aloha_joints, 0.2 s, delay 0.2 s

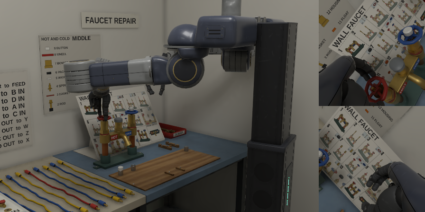R joints 76 96 -88 109 75 -59 37, 491 -304 1091, 0 0 -100, 100 4 0, 30, tips 15 24 124, 24 69 125, 7 69 125, -10 40 66, -22 39 60. L joints 23 85 -91 83 71 -54 24, 560 -8 1031, 0 0 -100, -76 65 0, 51, tips 16 -14 124, 24 -80 126, 6 -80 125, -10 -43 56, -22 -42 51. Torso joints 649. Base. Camera -394 1158 1380, 50 -84 -20, -86 -51 0
[0.409, 1.489, -1.587, 1.449, 1.244, -0.938, 0.422, 0.53, 0.016, -0.014, 0.124, 0.024, -0.080, 0.126, 0.006, -0.080, 0.125, -0.010, -0.043, 0.056, -0.022, -0.042, 0.051, 1.321, 1.681, -1.534, 1.898, 1.315, -1.022, 0.645, 0.31, 0.015, 0.024, 0.124, 0.024, 0.069, 0.125, 0.007, 0.069, 0.125, -0.010, 0.040, 0.066, -0.022, 0.039, 0.060, 0.649, 0.000, 0.000, 0.000]

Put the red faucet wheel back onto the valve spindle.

[0.410, 1.486, -1.586, 1.447, 1.246, -0.938, 0.414, 0.59, 0.016, -0.010, 0.124, 0.024, -0.083, 0.126, 0.006, -0.083, 0.126, -0.010, -0.043, 0.056, -0.022, -0.042, 0.051, 1.321, 1.681, -1.533, 1.898, 1.316, -1.022, 0.645, 0.31, 0.015, 0.024, 0.124, 0.024, 0.068, 0.125, 0.007, 0.069, 0.125, -0.010, 0.040, 0.065, -0.021, 0.040, 0.059, 0.649, 0.000, 0.000, 0.000]
